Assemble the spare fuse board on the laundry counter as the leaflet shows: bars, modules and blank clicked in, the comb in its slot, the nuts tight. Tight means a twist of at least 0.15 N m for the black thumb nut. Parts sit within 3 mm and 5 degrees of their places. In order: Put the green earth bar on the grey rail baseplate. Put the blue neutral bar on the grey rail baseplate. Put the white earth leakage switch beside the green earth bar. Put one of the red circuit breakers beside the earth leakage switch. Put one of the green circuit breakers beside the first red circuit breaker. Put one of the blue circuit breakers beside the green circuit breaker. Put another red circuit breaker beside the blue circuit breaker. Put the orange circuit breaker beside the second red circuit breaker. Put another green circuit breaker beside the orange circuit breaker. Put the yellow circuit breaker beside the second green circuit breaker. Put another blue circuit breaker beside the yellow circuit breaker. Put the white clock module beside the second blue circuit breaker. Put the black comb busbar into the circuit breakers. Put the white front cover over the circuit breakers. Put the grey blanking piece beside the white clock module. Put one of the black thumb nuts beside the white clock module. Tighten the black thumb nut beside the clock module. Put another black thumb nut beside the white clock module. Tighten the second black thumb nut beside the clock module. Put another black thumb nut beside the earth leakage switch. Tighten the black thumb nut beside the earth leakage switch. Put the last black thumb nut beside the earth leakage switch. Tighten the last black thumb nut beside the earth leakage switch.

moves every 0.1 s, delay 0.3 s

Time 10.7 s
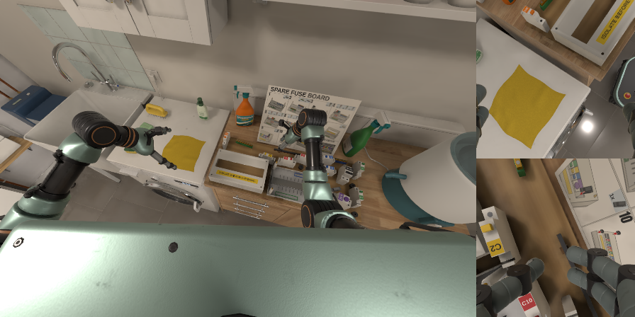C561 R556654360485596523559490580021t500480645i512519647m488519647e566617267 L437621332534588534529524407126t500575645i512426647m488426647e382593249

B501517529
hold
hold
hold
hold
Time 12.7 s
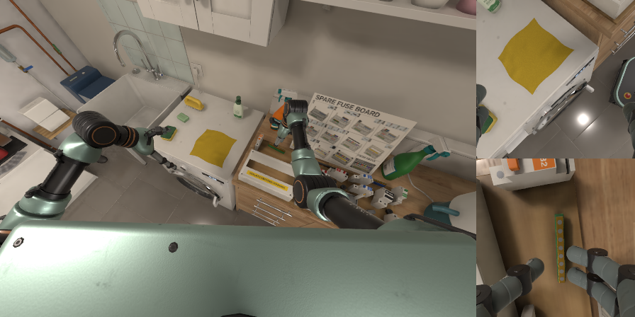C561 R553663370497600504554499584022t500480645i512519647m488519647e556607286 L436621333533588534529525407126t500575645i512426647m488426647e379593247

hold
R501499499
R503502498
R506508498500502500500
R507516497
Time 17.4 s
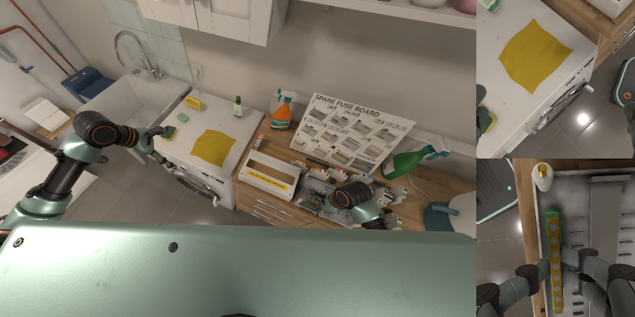C561 R588669289503600507544493589005t500488644i512511646m488511646e607602209 L436620333533588534529525408126t500575645i512426647m488426647e379594248

R501511499
R501515500
R501517499500500501500
R500515499
R500511499
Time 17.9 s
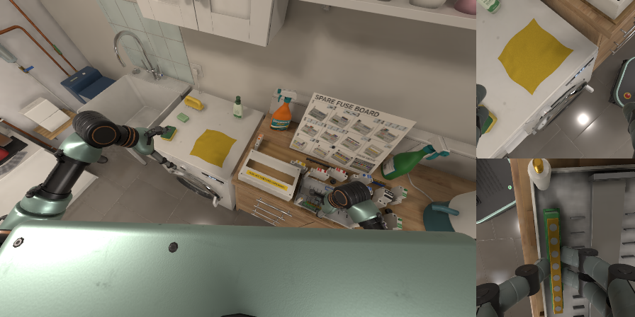C561 R588672290503600506544494590005t500488644i512511646m488511646e605604210 L436620333533588534529525408126t500575645i512426647m488426647e379594248

R500512498
R501512499
R501510499
R501506499
R501501499
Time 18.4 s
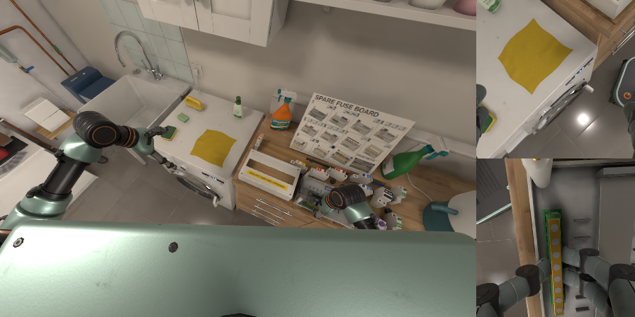C561 R589676291502600507544493590005t500489643i512511646m488511646e602606210 L436620334533588534529525408126t500575645i512426647m488426647e380594249

R501497499
R500495499
R500494499
hold
hold
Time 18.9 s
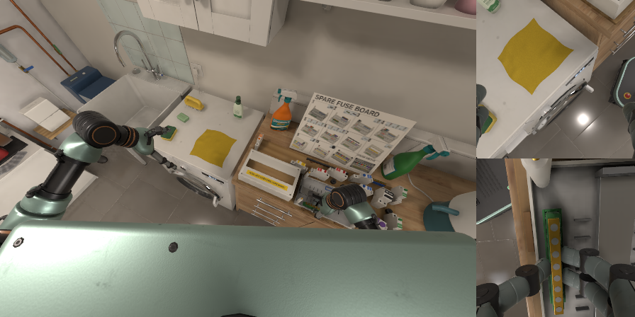C561 R588676290502600506544494590005t500489643i512511646m488511646e603605209 L436620333533588534529525407126t500575645i512426647m488426647e379594248

hold
R500500499t500522488i500481491m500481491
R500501499t500508497i500493498m500493498
Rt500499500i500501500m500501500
R500497499t500498500i500502500m500502500
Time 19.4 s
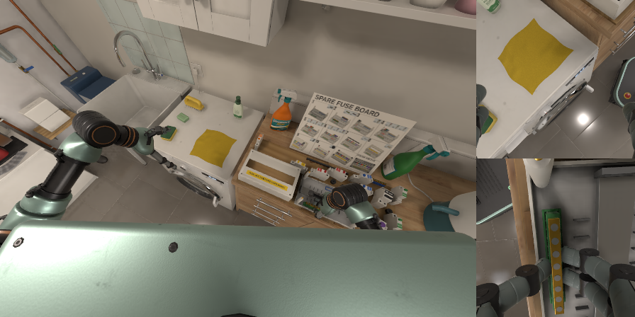C561 R588675290502600506544494590006t500489643i512511646m488511646e603605209 L436620333533588534529525407126t500575645i512426647m488426647e379594248

R500489499t500498499i500503499m500503499
R500479499t500497499i500504499m500504499
R501466500500501500500t500487500i500513500m500513500
R504458502500503500500t500479502i500521501m500520501
R513466509499509501500t500473502i500526501m500526501
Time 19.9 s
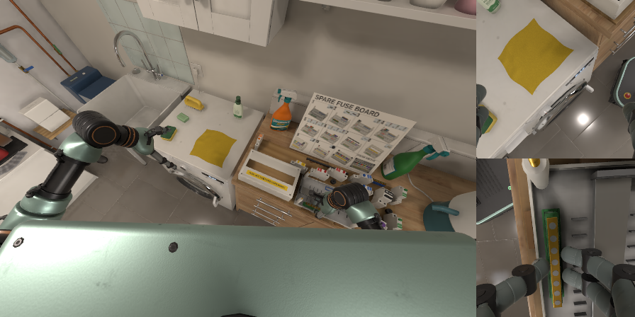C561 R588673290502600506544494590011t500486644i512514646m488514646e604604209 L436620333533588534529525407126t500575645i512426647m488426647e379594248

R524479517499516501500t500472501i500527500m500528500
R538491527499525502500t500472500i500528500m500528500
R549497533500532502500i500521500m500520500
R555499534500536502500
R558499531500537502500i500504499
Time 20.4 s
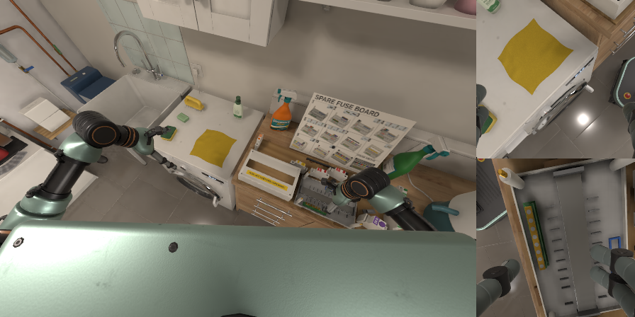C561 R595657295502600505559495581077t500452646i512546647m488546647e624589219 L436620333533588534529525408126t500575645i512426647m488426647e379594248

R559499528500537502500m500502499
R561499524500537501500t500499500
R562499520499537501500
R563500517499537500500
R565500515499538500500
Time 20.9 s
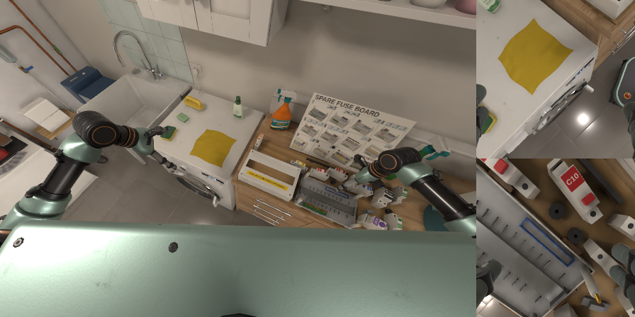C561 R625657312500600503596499528106t500438646i512561647m488561647e631581231 L436620333533588534529525407126t500575645i512426647m488426647e379593248

R564500511499536500500
R557501507499532499500
R545504503499525499500
R527509500500515499500
R513513499500507498500
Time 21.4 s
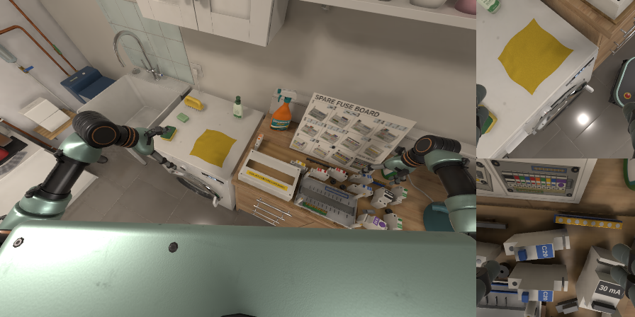C561 R658657320499600500593501462108t500437646i512562646m488562646e628586245 L436620333533588534529525407126t500575645i512426647m488426647e379593248

R504510498
hold
hold
R499499499500500500500
hold
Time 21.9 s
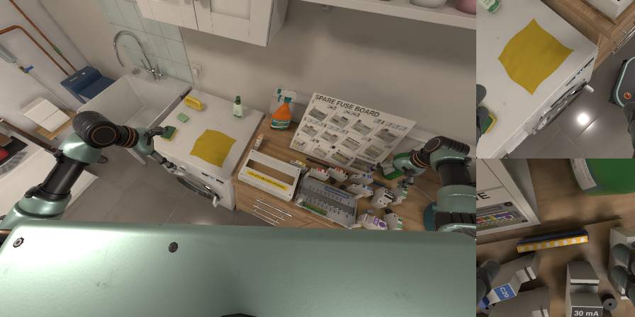C561 R668662320500600500583500445108t500437646i512562646m488562646e624588256 L436620333533588534529525407126t500575645i512426647m488426647e379593247

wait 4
R499498499
hold
hold
hold
R498505499
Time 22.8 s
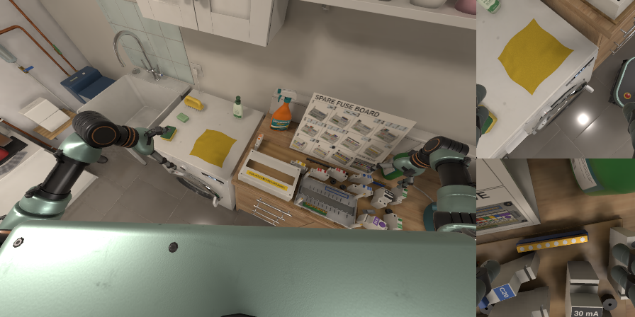C561 R668662320500600500583500445108t500437646i512562646m488562646e624588256 L436620333533588534529525407126t500575645i512426647m488426647e379593248

R497513499
R496523500
R497527500
R498523499
R499514499
R500506499
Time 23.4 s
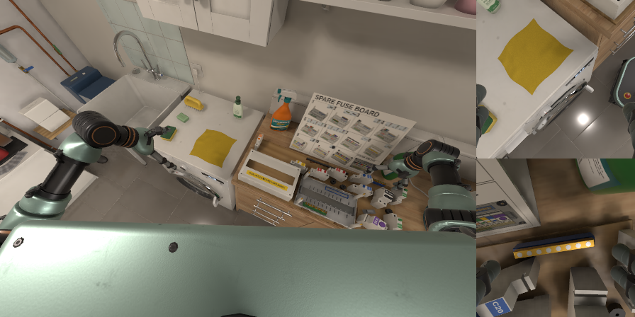C561 R667669321500600500583500445108t500437646i512562646m488562646e622590258 L436620333533588534529525407126t500575645i512426647m488426647e379593248

hold
hold
hold
Rt500505500i500495500m500495500
Rt500512500i500487500m500487500
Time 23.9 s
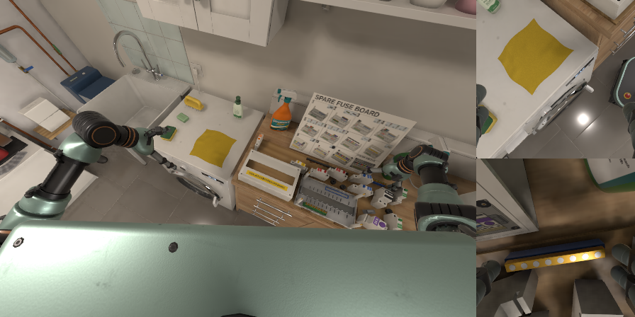C561 R667675320500600500583500445108t500437646i512562646m488562646e619592262 L436620333533588534529525407126t500575645i512426647m488426647e379593247

Rm500487500
Rt500508500i500495500m500494500
Rt500500501i500495501m500496501
Rt500500501i500494501
R499498499t500503500i500491500m500495500
R499490499t500505500i500492500m500495500
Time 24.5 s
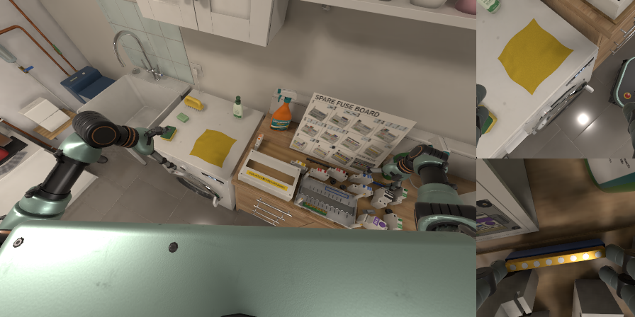C561 R667674320500600500583500445090t500445646i512554646m488550646e619592262 L436620333533588534529525407126t500575645i512426647m488426647e379593247

R499479499t500506500i500492500
R501462499t500508500i500491500m500496500
R498451499t500509500i500490500m500495500
R493453499t500510500i500488500m500495499
R483464500t500511500i500486500m500495499
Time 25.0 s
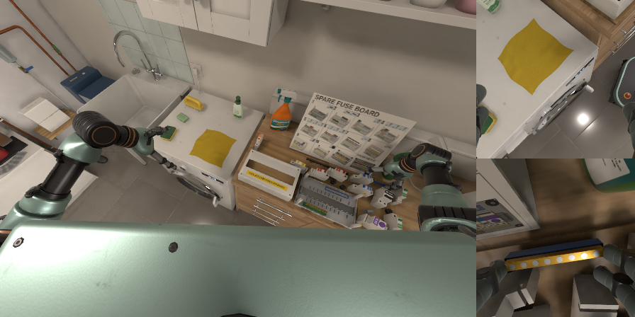C561 R667671320500600500583500445086t500445646i512552646m488545647e621591259 L436620333533588534529525407126t500575645i512426647m488426647e379593247

R469479504500499500500t500512500i500484500m500495500
R455491507t500514500i500483500m500495500
R446499508500499501500t500511500i500485500m500498500
R442499509t500508500i500486500m500502500
R442499508500499501500t500506500i500488500m500504500
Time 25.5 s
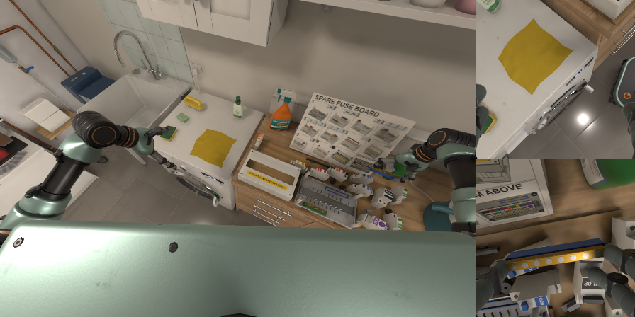C561 R661652322501600500584499445081t500447645i512552646m488538646e628585249 L436620333533588534529525407126t500575645i512426647m488426647e379593248

R449498507t500505500i500489500m500504500
R463499505500499500500i500490500m500504500
R477499503t500505500
R489499501t500504500i500491500
Ri500492500m500502500
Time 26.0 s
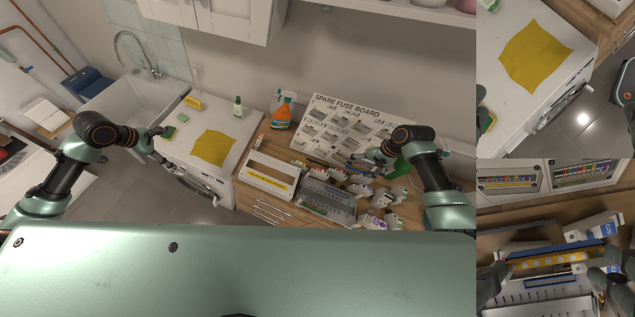C561 R633651326501600500584500446082t500446645i512552646m488539646e623593247 L436620333533588534529525407126t500575645i512426647m488426647e379593248

hold
Rt500504501
hold
hold
B496502500
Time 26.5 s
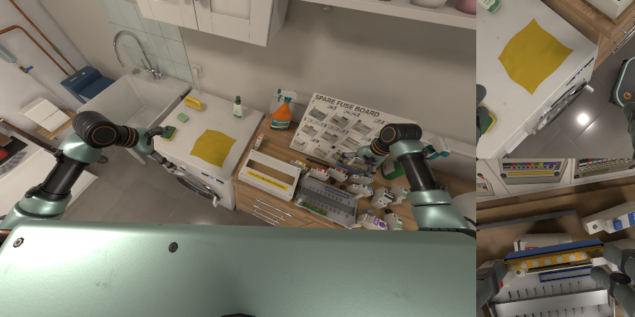C561 R627651327501600500585499447085t500445645i512551646m488542646e620596248 L436620333533588534529525407126t500575645i512426647m488426647e379593247

B484506499
B470512498
R498496494501500500500 B459516498
B457518498
B463515498
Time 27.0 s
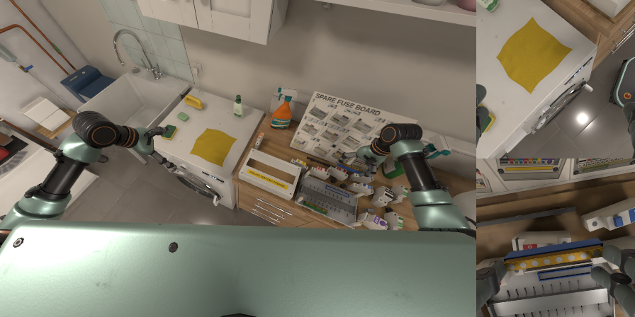C561 R626652326500600499585499447085t500444645i512551646m488542646e619596247 L436621332533588533529524407126t500575645i512426647m488426647e378593246

B477509498
hold
hold
hold
hold
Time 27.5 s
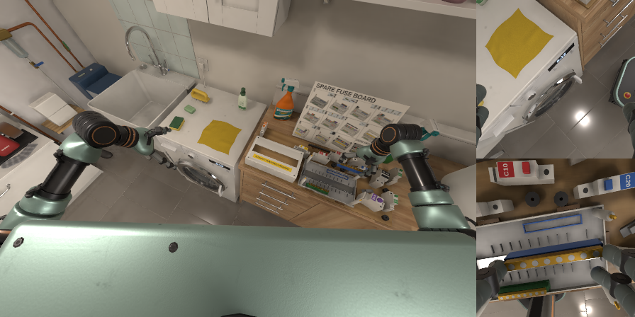C560 R628650329501600501585500447085t500444645i512551646m488542646e622596253 L437620335534587535529526408126t500575645i512426647m488426647e381594253

R498496493
hold
hold
hold
hold
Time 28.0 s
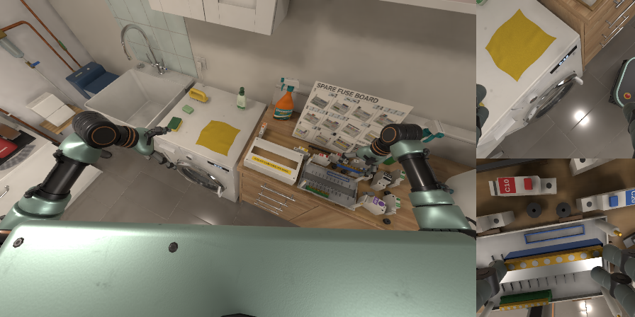C561 R626652327500600500585500447085t500444645i512551646m488542646e620596247 L436620332533588534529525407126t500575645i512426647m488426647e378593246

hold
R500506499
R500512497
R500523497
R500530499
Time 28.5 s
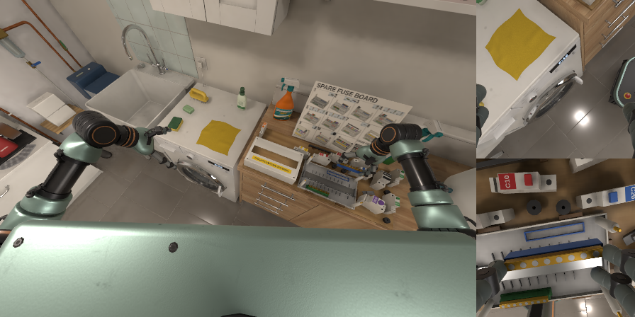C561 R627652327500600500585500447085t500444645i512551646m488542646e619596247 L436620333533588534529524407126t500575645i512426647m488426647e379594247

R500529500
R500520501
R500509500
hold
hold
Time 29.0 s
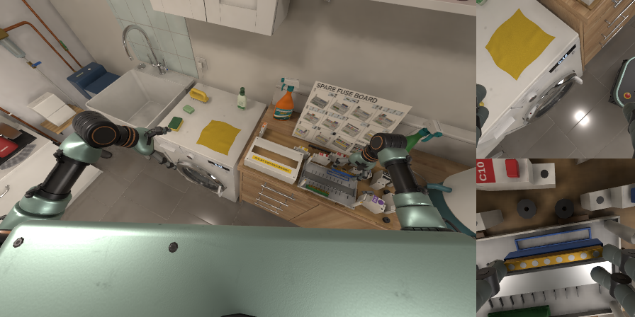C561 R627665328500600500585500447085t500444645i512551646m488542646e614602249 L436620333533588534529525407126t500575645i512426647m488426647e379593248

R500498498
hold
hold
R500503500
R499507500499501501500
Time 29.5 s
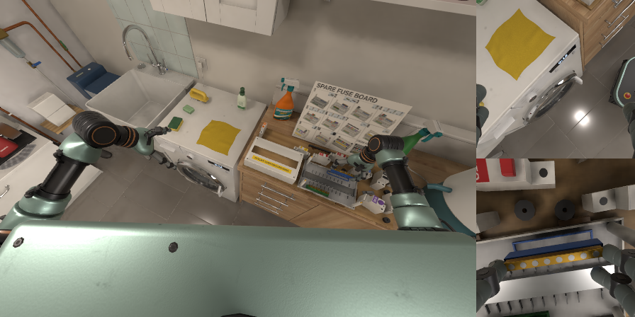C561 R627666328500600500585500447085t500444645i512551646m488542646e613602249 L436620333533588534529525407126t500575645i512426647m488426647e379593248

R499511500
R500514500
R500516499
R500515499
R500511499
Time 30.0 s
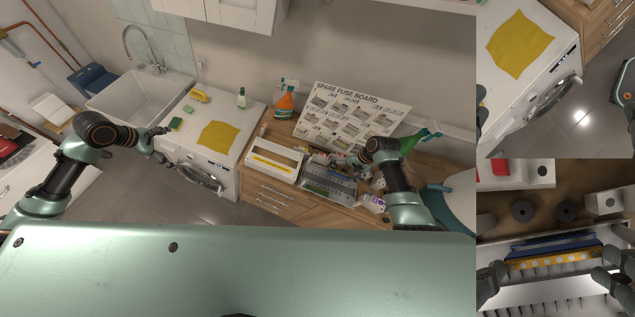C561 R627670328499600499584500446085t500444645i512551646m488542646e612604250 L436620333533588534529525407126t500575645i512426647m488426647e379593247

R500511499
R500511499
R501510499499500501500
R501505498
R501500498
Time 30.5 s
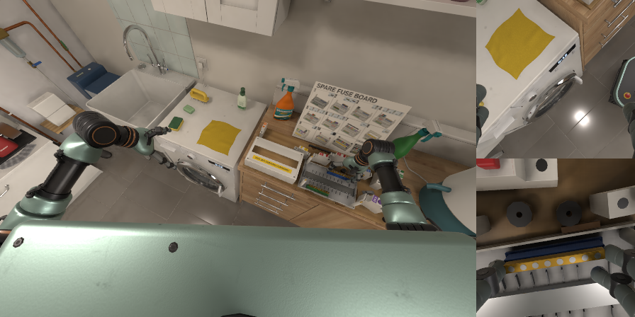C561 R628674329500600500584500446086t500444645i512552645m488542646e610605253 L436621333534588534529525408126t500575645i512426647m488426647e380594249

R501497498
R500494498
R500494498
hold
hold
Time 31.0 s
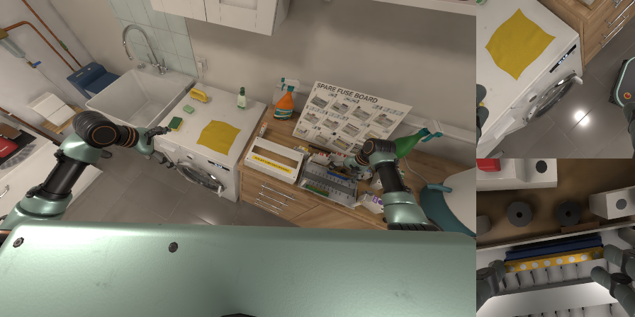C561 R627673328499600499584500446086t500444645i512551646m488542646e610605252 L436620333533588534529525407126t500575645i512426647m488426647e379594248

hold
hold
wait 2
R501500499
hold
R500499499
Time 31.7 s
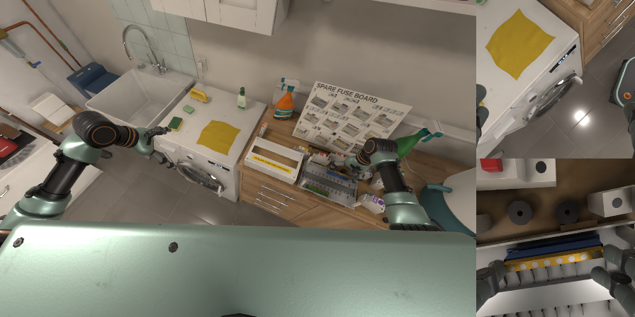C561 R627672328499600499584500446086t500444645i512551646m488542646e610605251 L436620333533588534529525407126t500575645i512426647m488426647e379593247

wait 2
R500495499
R500492499
R500490499
R499491499
R499493499
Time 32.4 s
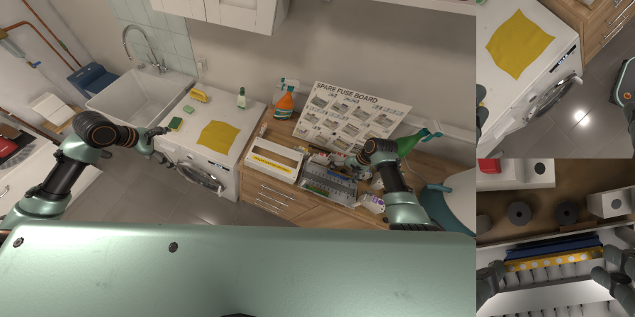C561 R627672328499600499584500446086t500444645i512551646m488542646e611604251 L436620333533588534529525407126t500575645i512426647m488426647e379593247

hold
hold
hold
R500502499499500500500
R500505500
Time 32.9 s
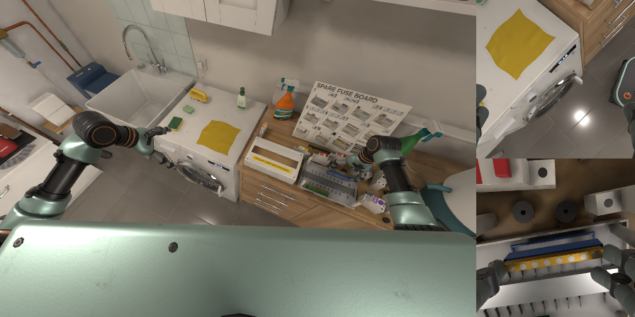C561 R627668328499600499584500446086t500444645i512551646m488542646e612603251 L436620333533588534529525407126t500575645i512426647m488426647e379593248

R499509500499500501500
R499512500
R500514499499500500500
R500513499
R500513499
R501515499
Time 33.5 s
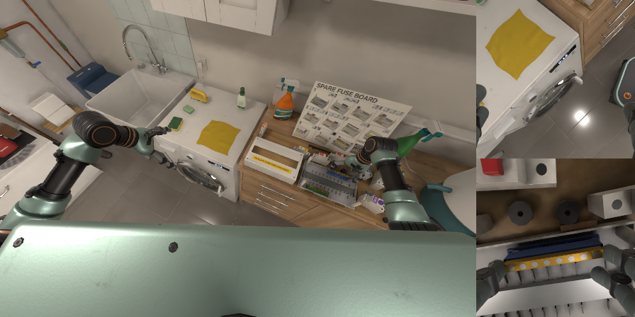C561 R627672328498600497584500446086t500444645i512551646m488542646e610605253 L436620333533588534529525407126t500575645i512426647m488426647e379593247

R501514498
hold
hold
Rt500508501i500488502
Rm500499501
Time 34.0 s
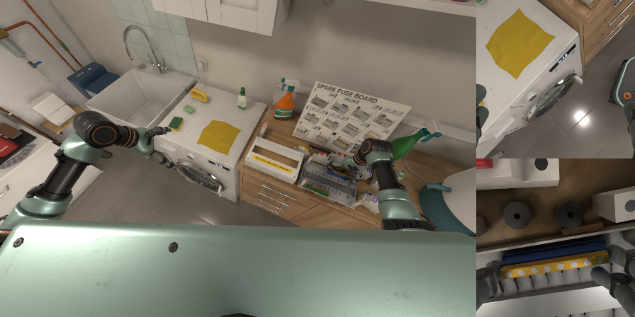C561 R628676329499600497584499446089t500442645i512554645m488542646e608606255 L436621333534588534529525408126t500575645i512426647m488426647e380594248

R501501498500500500500t500509501i500488501m500499500
R501500499t500512501i500486501m500497500
R501498499t500515501i500483501m500495500
R501497498
R501497498t500514501i500484501
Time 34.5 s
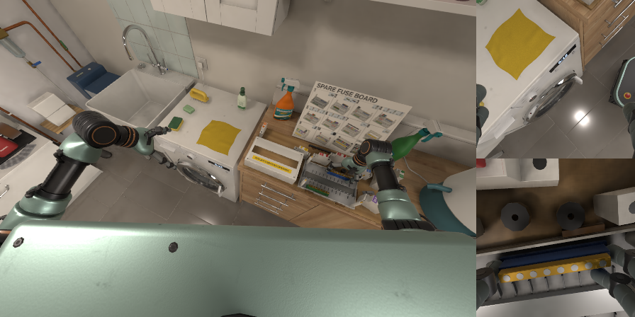C561 R627677329499600497585499447089t500442645i512554646m488542647e608606255 L436620333533588534529525408126t500575645i512426647m488426647e379593248

Rt500512501i500485501m500500499
Rt500511501i500486500m500502500
Rt500510500i500487500m500503500
Rt500508500i500488500m500503500
R500497499i500489500m500503500
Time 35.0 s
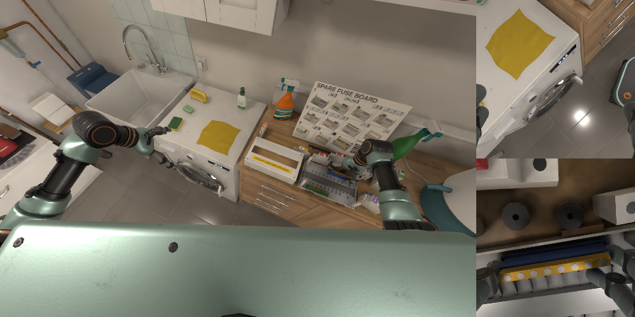C561 R627676328499600497585500447086t500443645i512554646m488537646e608606254 L436620333533588534529525407126t500575645i512426647m488426647e379593247

R500496499t500508501
R500496499
Rt500509501
Rt500511501i500487500m500499500
Ri500486500m500498500
Rt500512501i500485500m500497500
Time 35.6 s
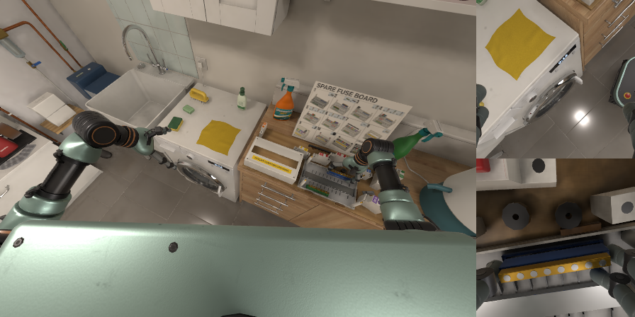C561 R627675328499600497585500447089t500442645i512554646m488541646e608606254 L436620333533588534529525407126t500575645i512426647m488426647e379593247

hold
R499500500
R499503500t500510501i500486500
R499504499t500509501i500487501m500501500
R499503499m500502500
Rt500508501i500488501
Rt500507501m500502500
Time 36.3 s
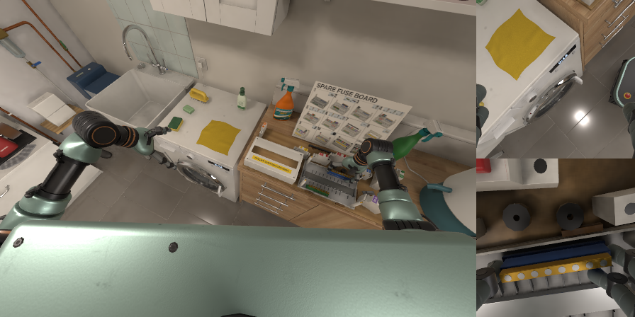C561 R627676329499600497585500447087t500443645i512555646m488539646e608606254 L436620333533588534529525407126t500575645i512426647m488426647e379593248

Rt500508501m500501500
Rt500507501i500490501
Rt500502500i500497500
Rt500499500i500501500
Rt500498500i500502500m500502500
Rt500497500i500503500m500504500
Rt500496500i500504500m500505500
Rt500492500i500510500m500519500
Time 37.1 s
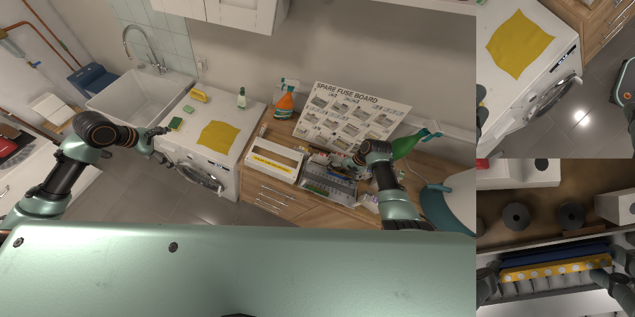C561 R627677329499600497585499447090t500442645i512556646m488541646e608606254 L436620333533588534529525407126t500575645i512426647m488426647e379593248

Rt500497500i500510500
Rt500501500i500510500
hold
Rm500506499
Rm500507499
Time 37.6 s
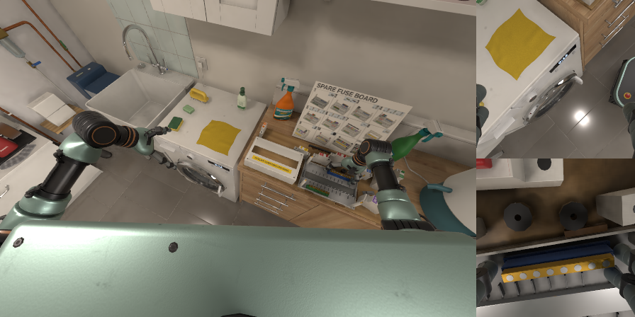C561 R627677329499600497585500447108t500435645i512565647m488556647e608606254 L436620333533588534529525407126t500575645i512426647m488426647e379593247

hold
Ri500502499m500508499
Ri500501499m500509498
R503498498
R503496498i500500499m500510498
R503490498m500510498
R503484497m500510498
R502481498m500502499
R502481499m500496500
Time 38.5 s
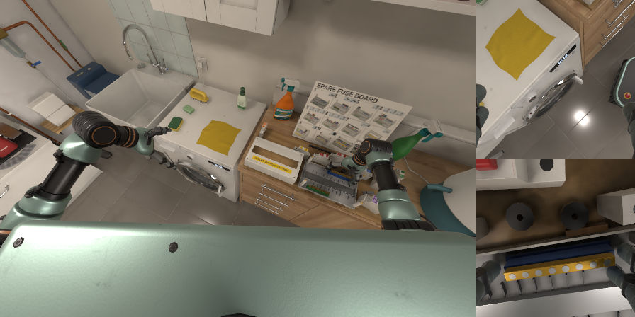C561 R627676329498600497584500446108t500438645i512566647m488559647e608606254 L436620333533588534529525407126t500575645i512426647m488426647e379593247

R501487500m500495501
Rm500496501
Ri500503499
hold
R501497499t500503500i500496500m500495500
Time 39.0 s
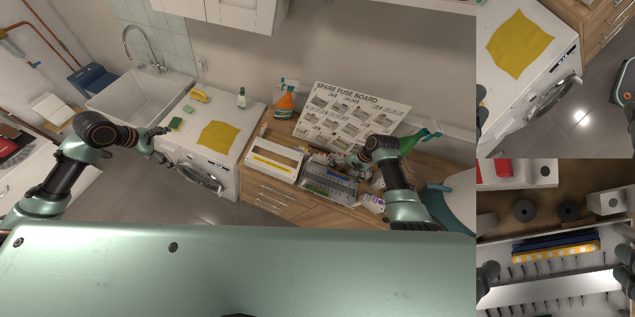C561 R627669329499600497584500446110t500438645i512565647m488563646e611604253 L436620333533588534529525407126t500575645i512426647m488426647e379593248

R501490499t500511500i500487500m500487500
R501481499i500487500m500487500
R500471499t500508500i500487500m500487500
R500467498t500505500i500487500m500487500
R499476499500497501500t500504500i500487500m500487500
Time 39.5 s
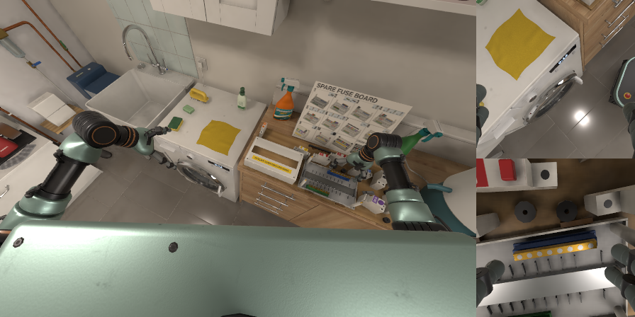C561 R627666329499600497584499446094t500444645i512558646m488553646e612603252 L436620333533588534529525407126t500575645i512426647m488426647e379593247

R500489499500493501500t500506500i500487500m500488500
R500497499500482501500t500508500i500488500m500488500
R500499500501470500500t500509500i500488500m500488500
R500499500502456500500t500509500i500488500m500488500
R501499500502447501500t500512500i500488500m500490500
